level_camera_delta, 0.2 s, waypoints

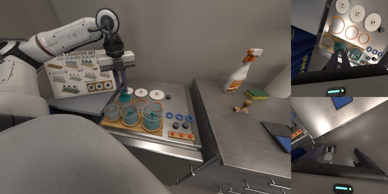R 442 234 -25, 0 100 0, 69 0 -72, 128. L -106 285 364, 1 100 0, 93 -1 36, 14. Base. Head 40 42. Camera 479, 0 67 74, 100 0 0

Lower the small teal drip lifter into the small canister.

R500500500500500500500 L453518493499500501494 B500500500 E499500
